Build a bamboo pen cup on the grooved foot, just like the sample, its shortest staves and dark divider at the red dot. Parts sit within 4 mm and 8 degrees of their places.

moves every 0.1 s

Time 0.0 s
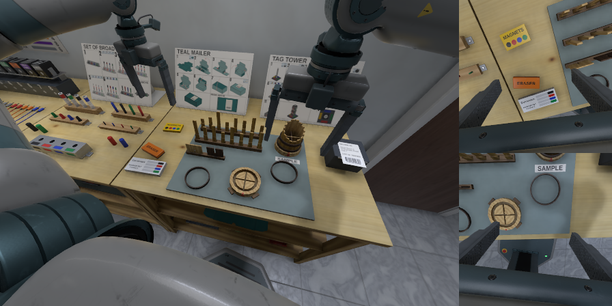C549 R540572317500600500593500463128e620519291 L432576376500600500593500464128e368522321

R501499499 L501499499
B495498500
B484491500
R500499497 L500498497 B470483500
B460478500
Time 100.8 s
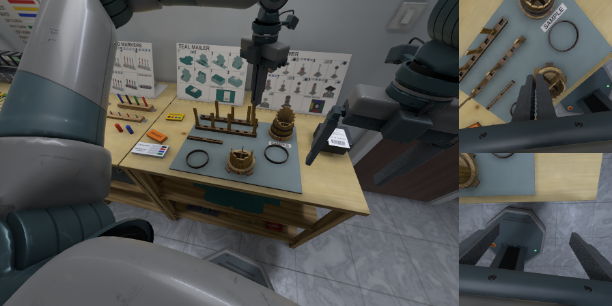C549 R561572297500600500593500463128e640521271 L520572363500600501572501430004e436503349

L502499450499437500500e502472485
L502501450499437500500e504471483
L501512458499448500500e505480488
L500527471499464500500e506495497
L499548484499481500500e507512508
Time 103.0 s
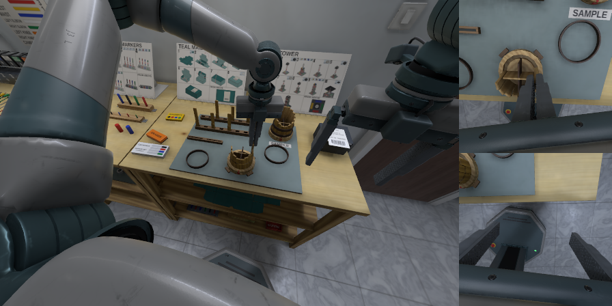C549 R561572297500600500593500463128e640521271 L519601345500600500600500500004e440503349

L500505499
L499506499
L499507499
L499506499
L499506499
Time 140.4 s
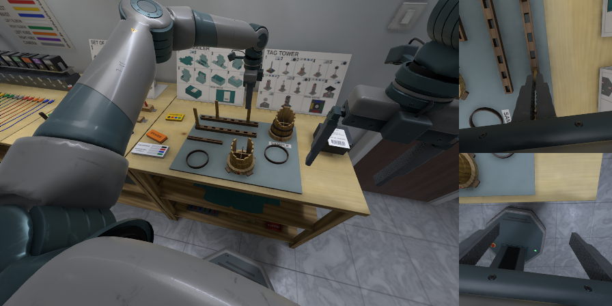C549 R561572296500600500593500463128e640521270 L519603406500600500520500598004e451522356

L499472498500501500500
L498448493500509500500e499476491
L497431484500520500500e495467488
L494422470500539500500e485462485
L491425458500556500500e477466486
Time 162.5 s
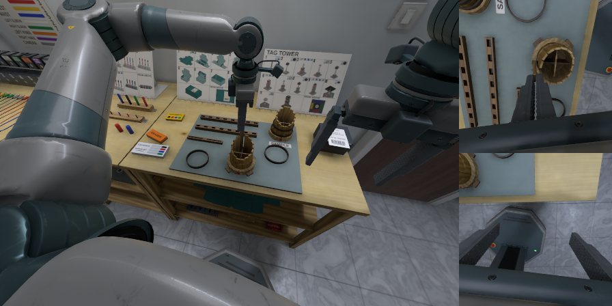C549 R561572297500600500593500463128e640521271 L508592355499600500500500400004e424521354

L500500492
L500500492
L499501493
L499502495
L499503498
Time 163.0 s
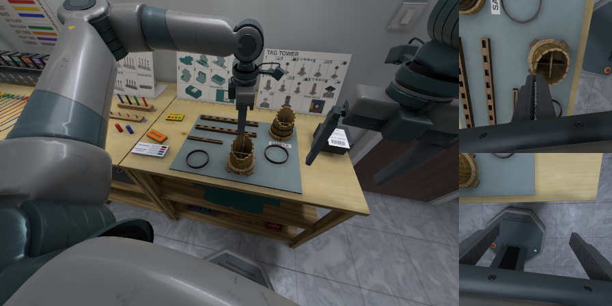C549 R561572297500600500593500463128e640521271 L508593352499600499500499400004e424521354

L500503500
L500503500
L500504500
L499505499
L499506499
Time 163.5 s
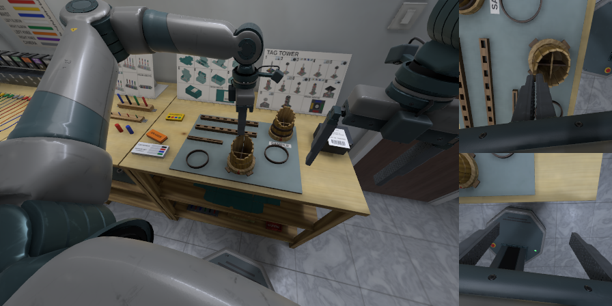C549 R561572297500600500593500463128e640521271 L508595353499600499500499400004e424522355

L499506499
L500507499
L500505499
L500503499
hold
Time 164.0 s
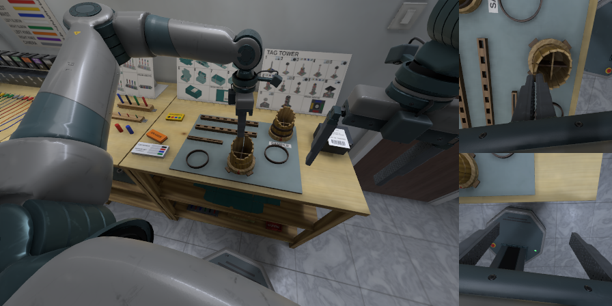C549 R561572297500600500593500463128e640521271 L508597352499600499500499400004e424524355

hold
hold
L500499499500500499510
hold
hold
hold
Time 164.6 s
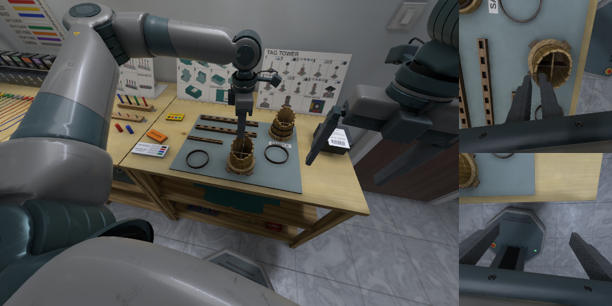C549 R561572297500600500593500463128e640521271 L508598352500600499500499400014e424524355

hold
hold
L499496499
L499487499
L505483499501500500500
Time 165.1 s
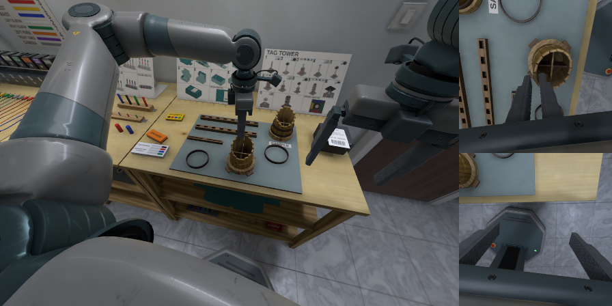C549 R561572297500600500593500463128e640521271 L508597352500600499500499400014e423523355

L516485500501499500500
L534491500501497500540e536491503
L556496502500494500540e558493505
L574503503500492500540e575498505
L585515503500490500540e586507503
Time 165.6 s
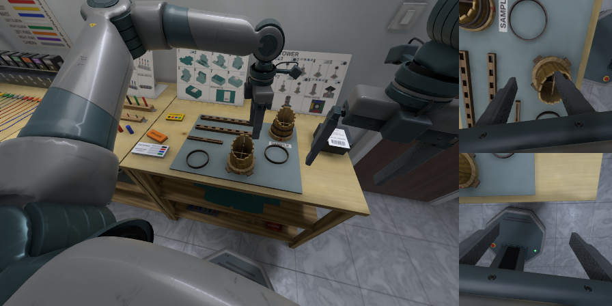C549 R561572297500600500593500463128e640521271 L523593354500600500505500400071e439520356

L581532502500491500540e581520502
L566552501500493499528e567532502
L544561501501495499500e547538503
L523556500e527534503
L509540500e511525503
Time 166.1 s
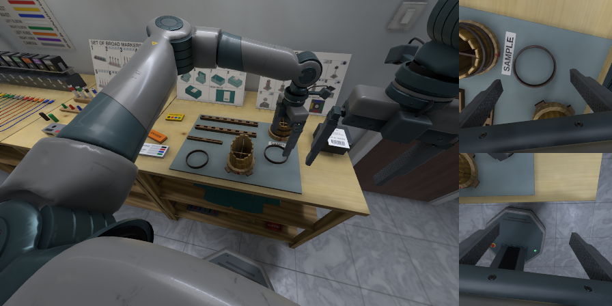C549 R561572297500600500593500463128e639521271 L548611355499600500515500401123e464530357

Le504514502
L499508499
L499502499
hold
hold
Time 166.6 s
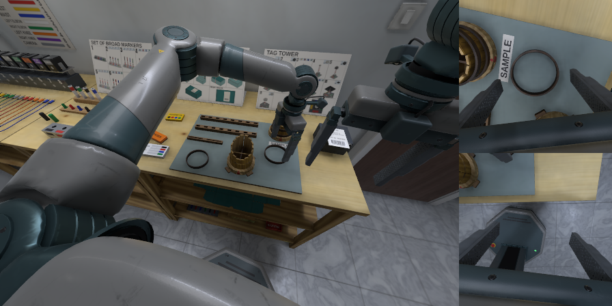C549 R561572297500600500593500463128e640521271 L549617355500600500515500401123e465533358

hold
hold
L499509500
L498519500
L498529500
L499529499
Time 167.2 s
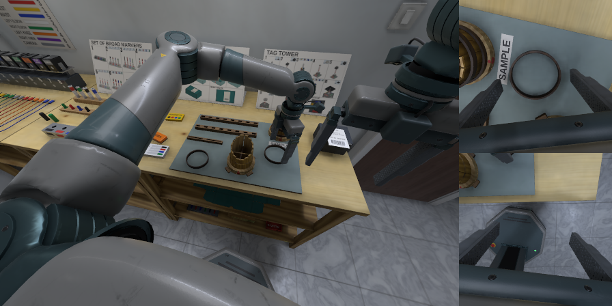C549 R561572297500600500593500463128e640521271 L548622355500600500515500401123e465537358

L499522499
hold
hold
L499500499500500500460
L499499499500500500460
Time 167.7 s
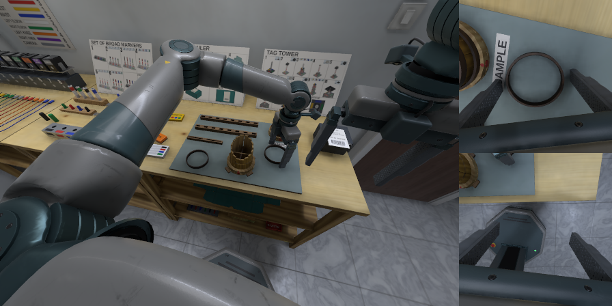C549 R561572297500600500593500463128e640521271 L548628355500600500515500401116e466540358

L499499500500500500460
L500499500500500500490
L499499500500500500490
L499499499500500500490
L499499499
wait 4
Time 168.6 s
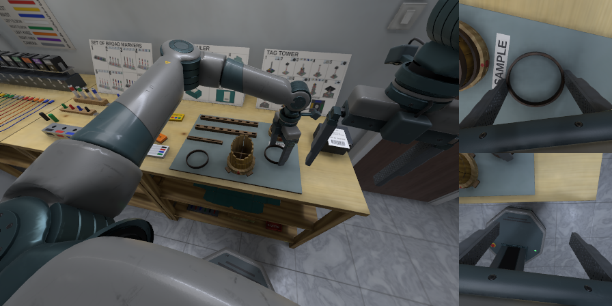C549 R561572297500600500593500463128e640521271 L548628355500600500515500401100e466540358

L499486499e499492499
L499471499e498483498
L498446499e496469496
L494428498e492459494
L479419494e476454494
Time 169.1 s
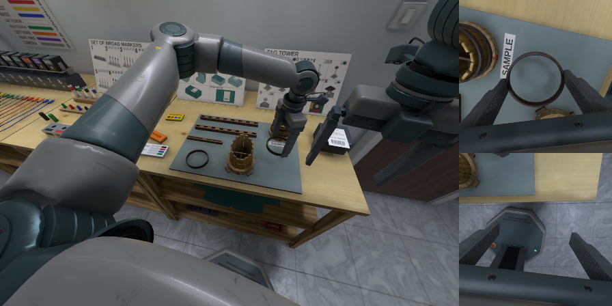C549 R561572296500600500593500463128e640521270 L548611355500600500515500401100e464532357

L460420488e459453494
L438439482
L424460478
L417481476
L421493477e427497495
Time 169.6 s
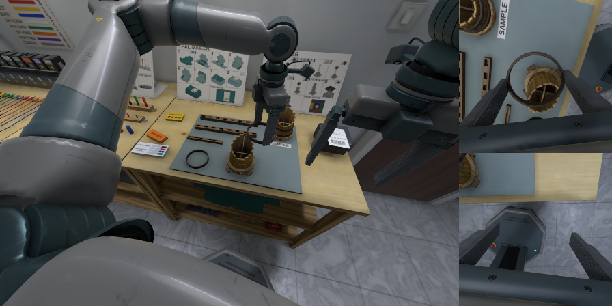C549 R561572297500600500593500463128e640521271 L523591347501600501515501401100e441517355

L439499482
L460501488
L480507493
L492511497
L498510498
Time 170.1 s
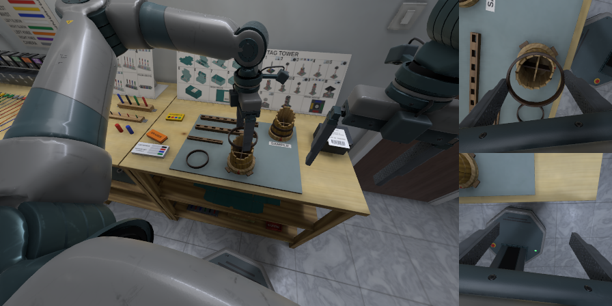C549 R561572297500600500593500463128e640521271 L510593343500600500515500401100e426518354

hold
hold
hold
hold
hold
L500504498
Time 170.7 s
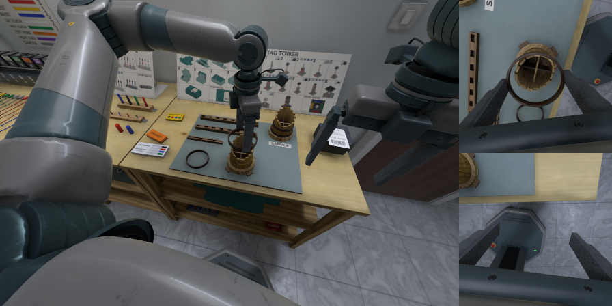C549 R561572297500600500593500463128e640521271 L510594343500600500515500401100e426519354

L500510497
L500521497500500499500
L500530498500500498500
L500537499501500497500e497523506
L499539499501500497500e497522505
